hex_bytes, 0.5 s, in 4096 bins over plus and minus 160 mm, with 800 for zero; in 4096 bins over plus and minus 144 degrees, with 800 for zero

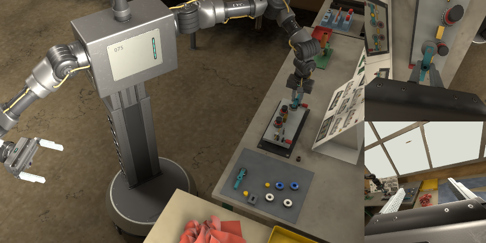R -448 972 751, 96 7 -26, -27 5 -96, 110. L 463 1315 1339, 0 100 0, -88 0 48, 21. Camera 1435, -3 73 68, 100 5 0

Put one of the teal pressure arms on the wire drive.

8008008008008008000007E980C8F6800800800FFF
